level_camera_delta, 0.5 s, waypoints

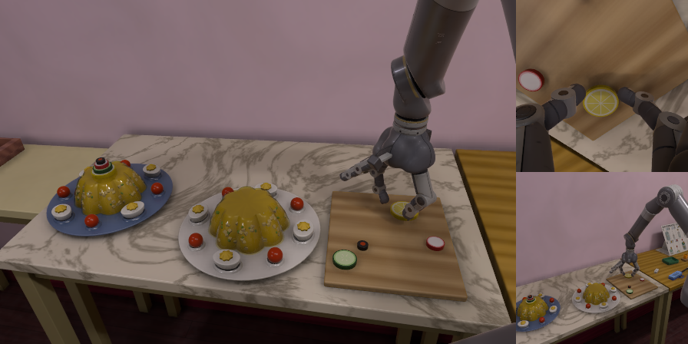R 257 532 696, -2 100 3, -55 -3 84, 41, tips 0 -34 176, 30 125 157, 0 31 178, -30 122 160. Base. Camera 592, -4 53 85, 100 7 0

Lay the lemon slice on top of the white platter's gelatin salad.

R503519502500500500487t500506500i500498501m500493499r500502498 B500500500
